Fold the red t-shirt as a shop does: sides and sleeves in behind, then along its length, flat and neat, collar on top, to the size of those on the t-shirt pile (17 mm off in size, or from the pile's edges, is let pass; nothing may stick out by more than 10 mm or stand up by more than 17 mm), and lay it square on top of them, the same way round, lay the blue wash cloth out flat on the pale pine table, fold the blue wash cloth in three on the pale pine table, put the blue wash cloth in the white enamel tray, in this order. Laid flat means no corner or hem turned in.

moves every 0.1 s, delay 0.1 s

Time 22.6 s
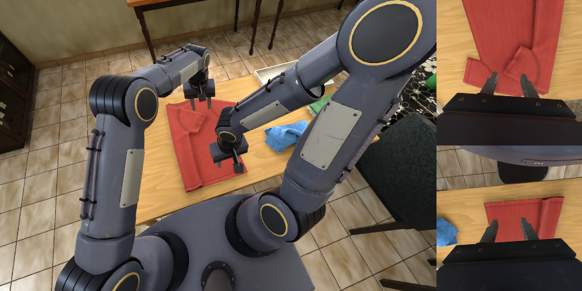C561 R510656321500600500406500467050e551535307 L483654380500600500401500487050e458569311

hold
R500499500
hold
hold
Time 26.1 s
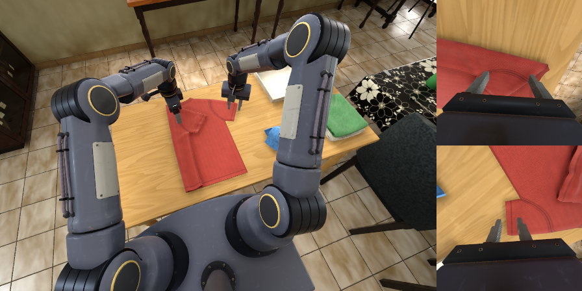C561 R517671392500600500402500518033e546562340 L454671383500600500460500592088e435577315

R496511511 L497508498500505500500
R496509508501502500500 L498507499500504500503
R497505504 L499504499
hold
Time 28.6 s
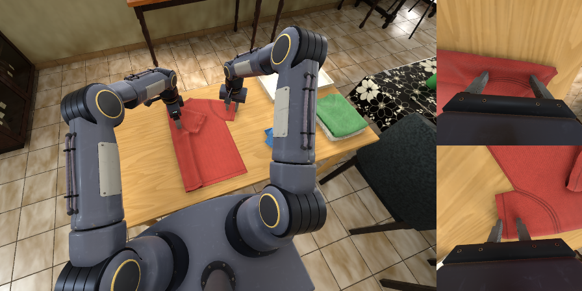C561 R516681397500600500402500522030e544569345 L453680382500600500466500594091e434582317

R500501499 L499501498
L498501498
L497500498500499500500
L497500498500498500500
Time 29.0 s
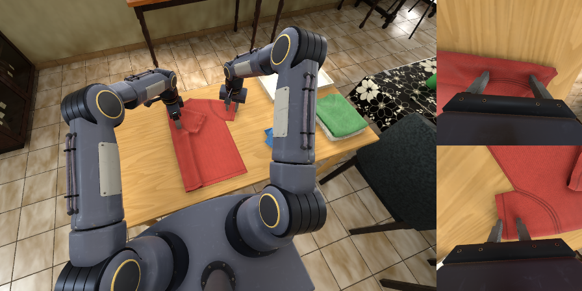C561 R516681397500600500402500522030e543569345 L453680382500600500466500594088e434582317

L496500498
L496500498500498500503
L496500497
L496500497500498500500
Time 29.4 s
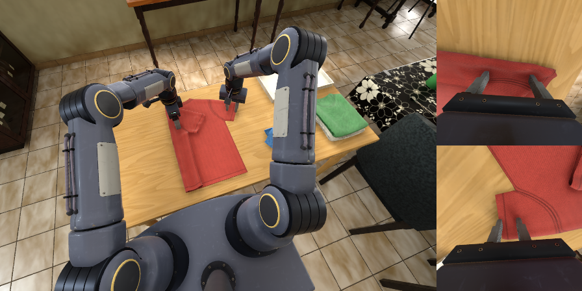C561 R516681397500600500402500522030e543569345 L452680382500600500464500593088e434582317

L496500498
L497500498500499500497
hold
hold
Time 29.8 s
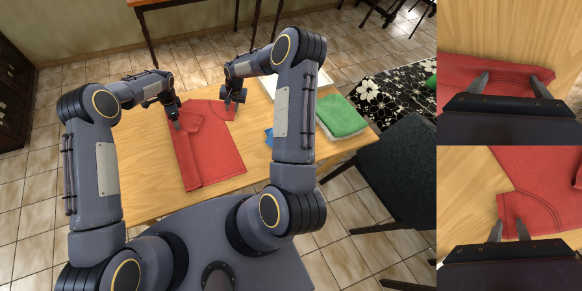C561 R516681397500600500402500522030e543569345 L451680382500600500462500593091e433581316

L499499499500500500509
hold
hold
L500500499
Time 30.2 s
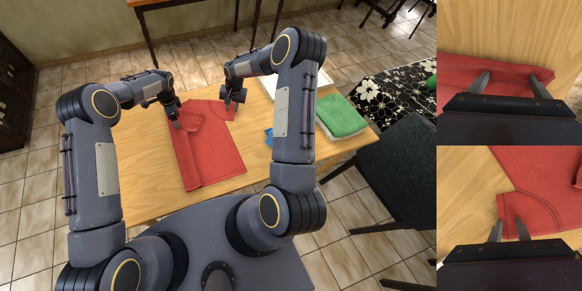C561 R516681397500600500402500522030e543569345 L451680382500600500462500593089e433581316

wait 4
L498500499500499500500
L497500498
L496499498500498500500
L496499498
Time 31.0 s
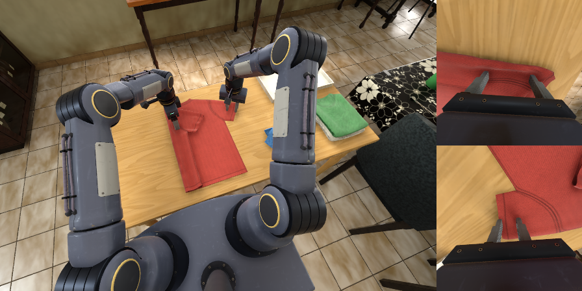C561 R516681397500600500402500522030e543569345 L450680381500600500461500592090e433581316

L496500499500498500500
L496500499
L496499499500498500500
L496499498
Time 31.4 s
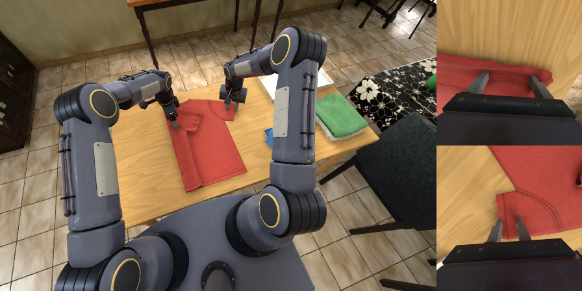C561 R516681397500600500402500522030e543569345 L449680381500600500459500591090e432581316

hold
hold
hold
L500498499
L500497499500499500500
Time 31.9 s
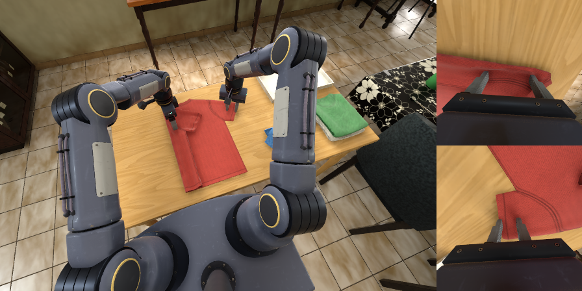C561 R516681397500600500402500522030e543569345 L448680381500600500458500591090e431581316

L500494499
L500493499500499500497
L500491499
L501489499501498500493
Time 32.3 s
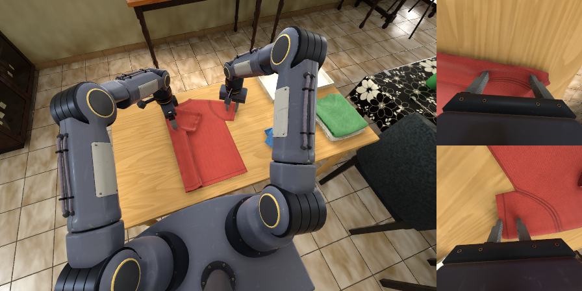C561 R516681397500600500402500522030e544569345 L448678381500600500457500590090e431580315

L502484497501494500494
L504480495500490500495
L508476492500487500500
L512472489500486500488
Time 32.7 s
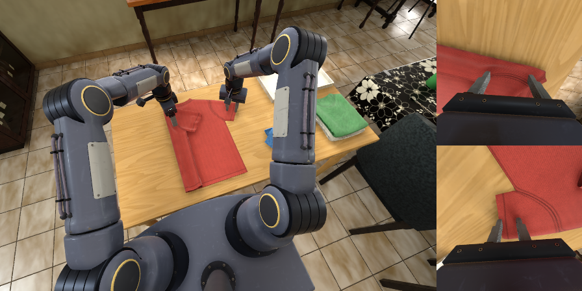C561 R516681397500600500402500522030e544569345 L449673380500600500450500587083e432575313

L514474486500486500500
L516479485499486500496
L517488484499486500500
L519494482500485500496
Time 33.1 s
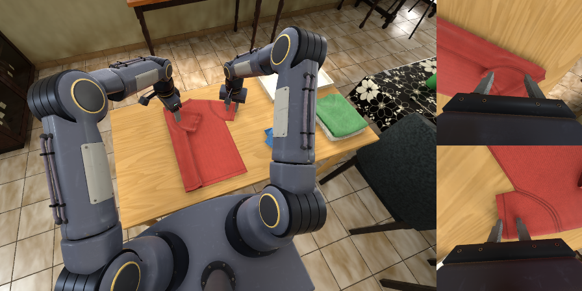C561 R516681397500600500402500522030e543569345 L454663376500600500434500575067e435566309

L521499480500485500500
L525500479500485500496
L529500477500485500500
L531500474500486500496
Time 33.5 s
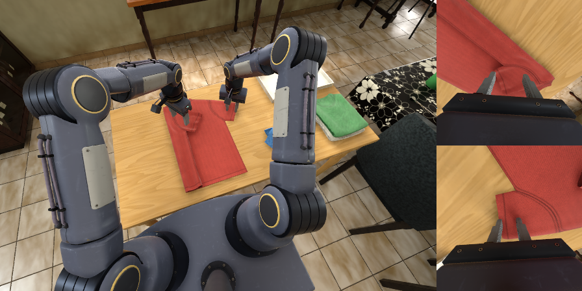C561 R516681397500600500402500522030e543569345 L464661368500600500419500559059e441560306

L533501472500485500500
L535501472500485500496
L536501471500485500500
L537501470500485500496
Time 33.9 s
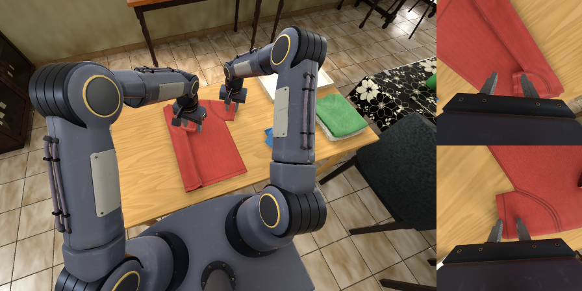C561 R516681397500600500402500522030e543569345 L477662357500600500408499540051e450555301

L537502469500485499500
L537502470500485499496
L535502471500485500500
L533503473500486500496
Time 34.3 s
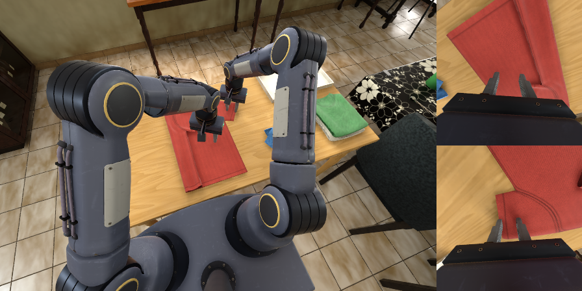C561 R516681397500600500402500522030e543569345 L493663345500600500402500519043e461551296

L533503473500486500500
L531503474500486500496
L528503477500486499500
L524503480500486499497
